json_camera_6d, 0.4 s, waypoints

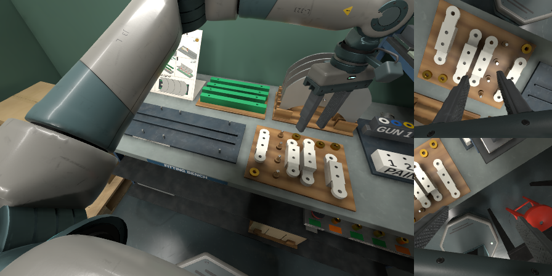R 412 39 233, 12 65 75, 52 60 -61, 128. L 285 -37 480, 0 67 74, -98 16 -14, 52. Base. Head 26 48. Camera 512, 0 -67 -74
{"right": {"position": [0.412, 0.039, 0.233], "rotation": [0.845, -0.465, 0.265, 0.521, 0.602, -0.605], "gripper": 0.128}, "left": {"position": [0.285, -0.037, 0.480], "rotation": [0.212, 0.724, -0.657, -0.977, 0.160, -0.139], "gripper": 0.052}, "base": [0.000, 0.000, 0.000], "head": [0.448, 0.830]}

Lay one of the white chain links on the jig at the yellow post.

{"right": {"position": [0.412, 0.039, 0.232], "rotation": [0.842, -0.466, 0.271, 0.526, 0.599, -0.604], "gripper": 0.128}, "left": {"position": [0.264, -0.030, 0.508], "rotation": [0.746, 0.494, -0.447, -0.666, 0.552, -0.501], "gripper": 0.052}, "base": [0.000, 0.000, -0.001], "head": [0.448, 0.830]}
